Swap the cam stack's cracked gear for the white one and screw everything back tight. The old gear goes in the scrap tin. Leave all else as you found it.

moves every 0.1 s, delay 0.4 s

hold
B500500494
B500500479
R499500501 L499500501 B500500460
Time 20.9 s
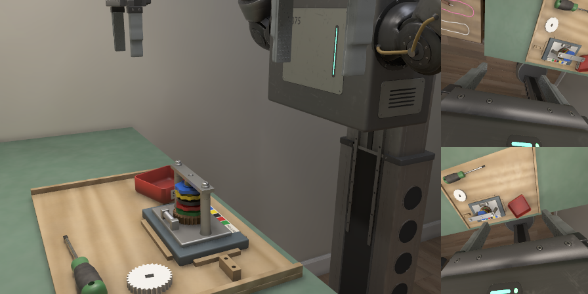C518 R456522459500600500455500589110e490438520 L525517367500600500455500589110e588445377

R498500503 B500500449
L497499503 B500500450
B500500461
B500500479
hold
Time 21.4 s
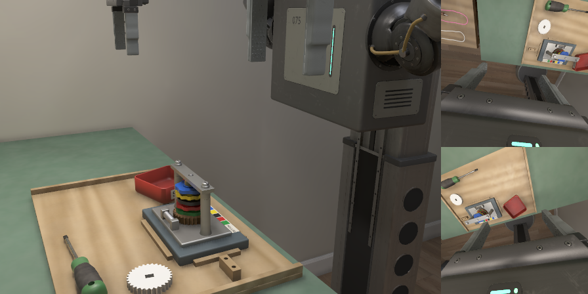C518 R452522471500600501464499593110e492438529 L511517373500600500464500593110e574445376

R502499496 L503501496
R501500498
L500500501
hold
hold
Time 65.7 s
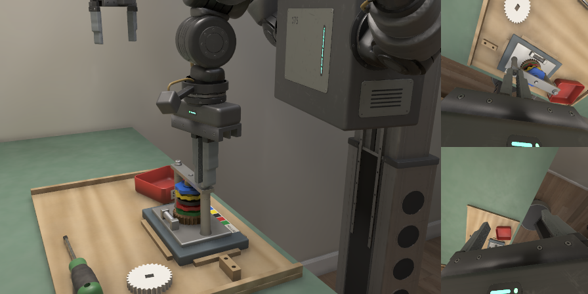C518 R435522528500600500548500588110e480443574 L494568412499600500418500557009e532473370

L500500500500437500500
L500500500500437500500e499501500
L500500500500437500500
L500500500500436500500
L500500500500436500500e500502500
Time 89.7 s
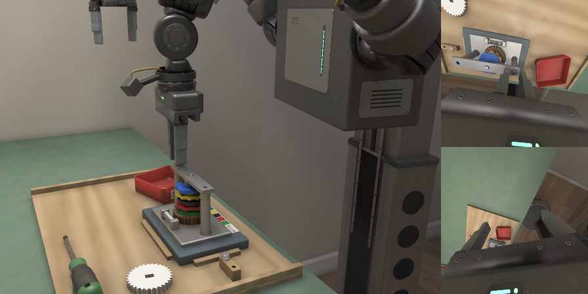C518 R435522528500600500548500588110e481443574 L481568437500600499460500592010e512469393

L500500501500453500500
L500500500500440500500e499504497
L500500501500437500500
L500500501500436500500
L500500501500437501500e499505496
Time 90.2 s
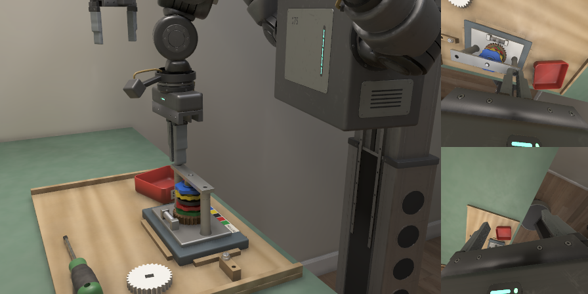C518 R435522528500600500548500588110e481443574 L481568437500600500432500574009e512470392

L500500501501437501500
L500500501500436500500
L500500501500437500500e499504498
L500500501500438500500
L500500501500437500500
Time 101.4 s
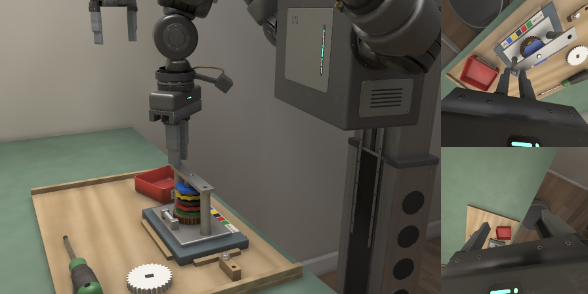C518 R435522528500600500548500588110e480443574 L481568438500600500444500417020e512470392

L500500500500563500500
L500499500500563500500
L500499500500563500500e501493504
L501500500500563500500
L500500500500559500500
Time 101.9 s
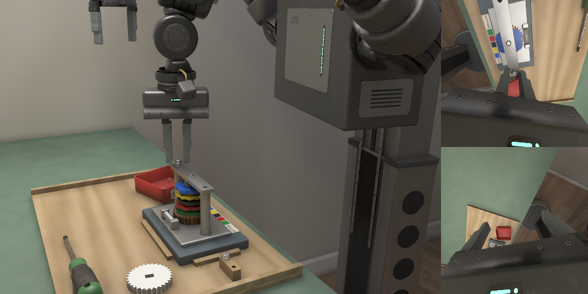C518 R435522528500600500548500588110e481443574 L481568437500600500401500514020e512468393

L500500500500538500500
L500500500500516500500
hold
hold
L500500500500499500480
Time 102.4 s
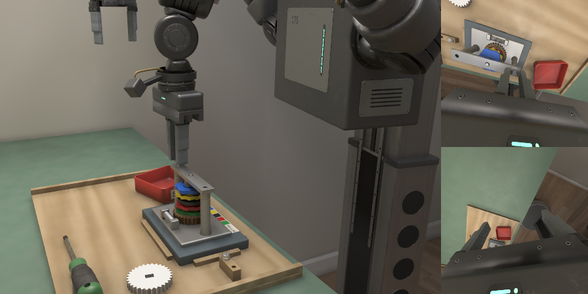C518 R435522528500600500548500588110e480443574 L481568438500600500458500591020e513465395

hold
hold
hold
L500499500500496500500
L500499500500475500500e500500500
L500499500500452500500
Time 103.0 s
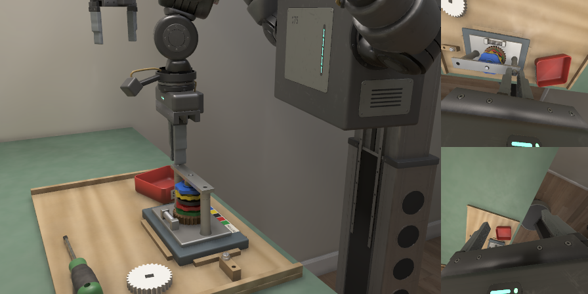C518 R435522528500600500548500588110e480443574 L481568438500600500460500592010e513466395

L500499500500440500500
L500499500500437500500e500504497
L500499500500437500500
L500499500500437500500
L500499500500437500500e499504497
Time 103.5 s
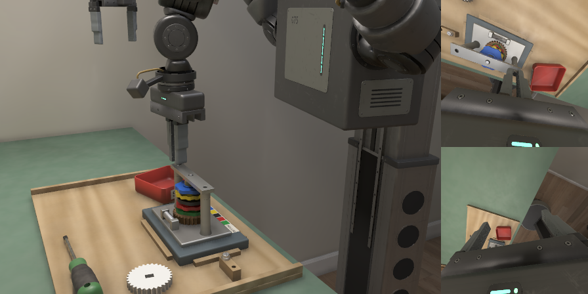C518 R435522528500600500548500588110e480443574 L481568438500600500424500565010e512467394

L500499500500437500500
L500499500500437500500
L500499500500436500500e499505497
L500499500500437500500
L500499500500437500500
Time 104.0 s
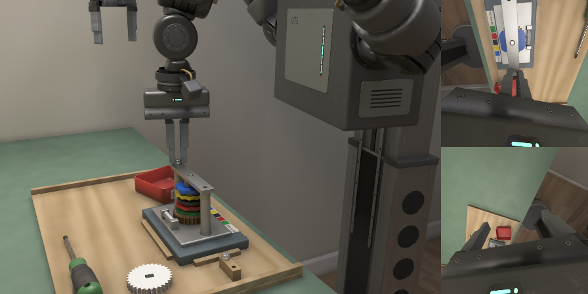C518 R435522528500600500548500588110e480443574 L481568438500600500408500461010e512469392

L500499500500437500500e500504498
L500499500500437500500
L500499500500437500500
L500499500500436500500e499504498
L500499500500437500500
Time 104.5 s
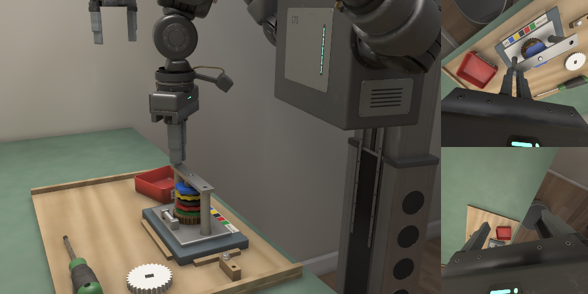C518 R435522528500600500548500588110e480443574 L481568438500600500496500400010e511472390

L500499500500437500500
L500499500500437500500e499504499
L500499500500437500500
L500499500500437500500
L500499500500436500500e499504499
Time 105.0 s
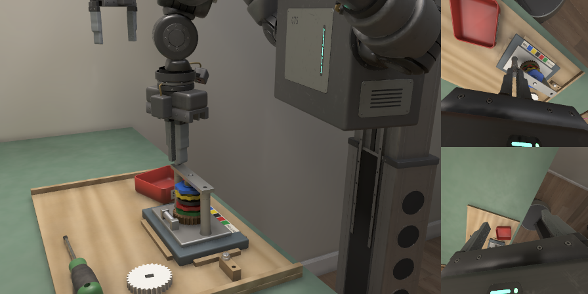C518 R435522528500600500548500588110e480443574 L481568437500600500588500452010e511475389

L500499500500437500500
L500499501500437500500
L500499500500436500500e499503499
L500499501500441500511e501493503
L500499500500461500500e502489505
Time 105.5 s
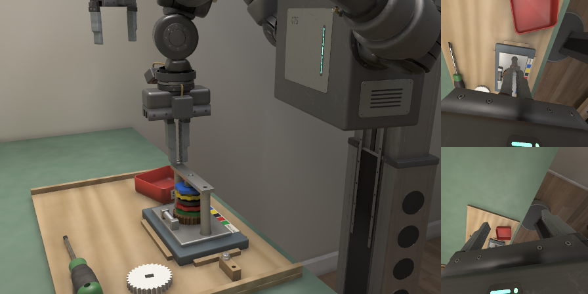C518 R435522528500600500548500588110e480443574 L481568437500600500581500559010e510477388

hold
L500500500
L500501500500504500500
L500500500500525500500
L501500500500547500500
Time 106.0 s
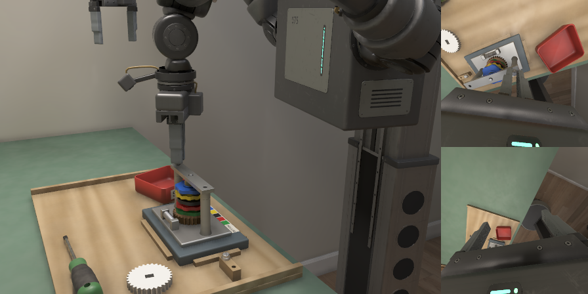C518 R435522528500600500548500588110e480443574 L481568438500600500505500600021e511476389

L501499500500560500500e502494502
L500500500500562500500
L500500500500562500500
L500500500500563500500e501494503
L500500500500563500500
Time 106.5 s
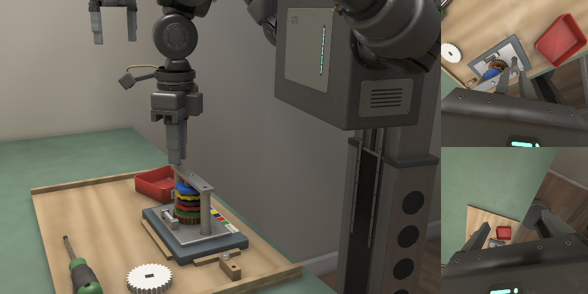C518 R435522528500600500548500588110e480443574 L481568438500600500546500589021e511475389

L500499500500562500500
L501500501500562500500e502494503
L500500500500563500500
L500500500500562500500
L500499500500562500500e501493503
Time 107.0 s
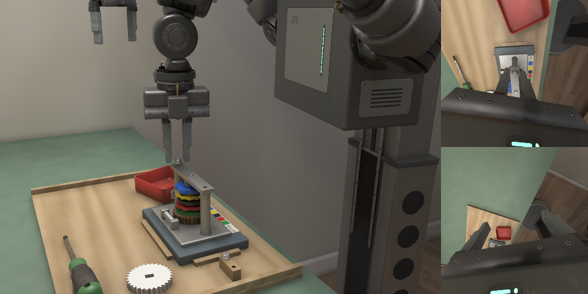C518 R435522528500600500548500588110e480443574 L481568437500600500600500498021e511472390

L500499500500562501500
L500500500500563501500
L500500500500563500500e501495505
L500500500500562500500
L500500500500562500500
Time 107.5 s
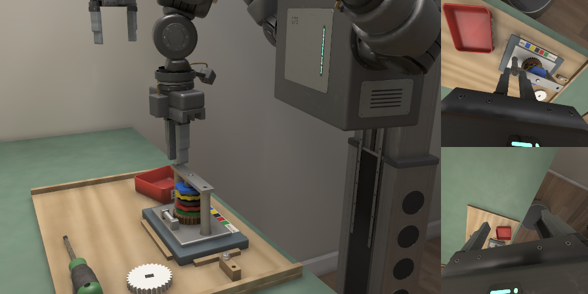C518 R435522528500600500548500588110e480443574 L481568438500600500543500410021e512469392

L501500500500563500500e501494504
L501500500500563500500
L500500500500563500500
L500499500500562500500e502494505
L500499500500562500500
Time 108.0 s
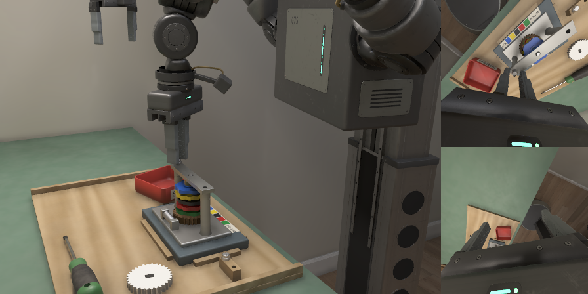C518 R435522528500600500548500588110e480443574 L481568438500600500438500422021e512467394

L500500500500562500500
L500500500500563500500e501494505
L500500500500563500500
L500499500500558500500
L501500500500537500500
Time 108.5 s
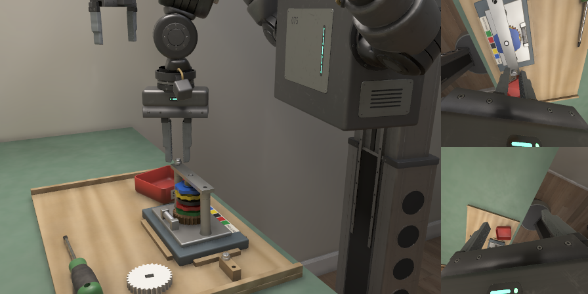C518 R435522528500600500548500588110e481443574 L481568438500600500402500521021e513464396

L500500500500515500500
hold
hold
hold
L500500500500500500480
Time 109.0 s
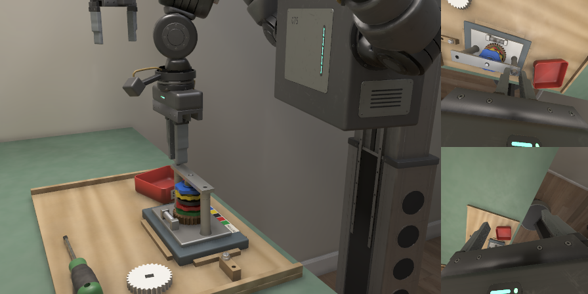C518 R435522528500600500548500588110e481443574 L481568438500600500455500589021e513462397

hold
hold
hold
hold
hold
L500500500500487500500
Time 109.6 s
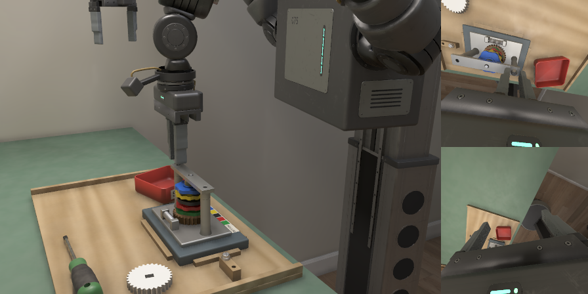C518 R435522528500600500548500588110e480443574 L481568437500600500455500589010e513462397

L500500500500463500500e500501499
L500500500500445500500
L500500500500438500500
L500500500500437500500e499505496
L500500500500438500500
L500500500500438500500
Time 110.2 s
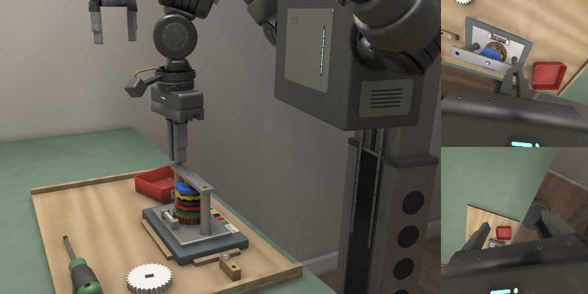C518 R435522528500600500548500588110e481443574 L481568437500600500429500570009e513463397

L500500500500438500500e499505496
L500500500500438500500
L500500500500437500500
L500500500500437500500e499504497
L500500500500437500500
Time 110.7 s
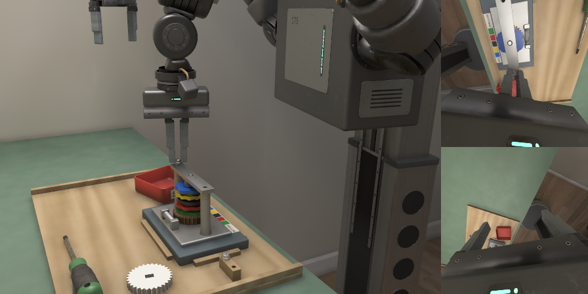C518 R435522528500600500548500588110e481443574 L481568437500600500405500467009e513466394

L500500500500437500500
L500500500500438500500
L500500500500438500500e499504498
L500500500500437500500
L500500500500437500500
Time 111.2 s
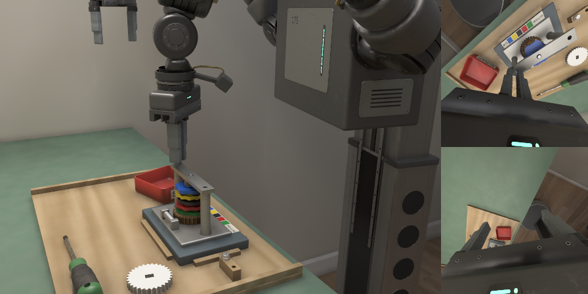C518 R435522528500600500548500588110e480443574 L481568437500600500487500401009e512469392

L500500500500437500500e499504498
L500500500500438500500
L500500500500438500500
L500500500500437500500
L500500500500437500500e499504498
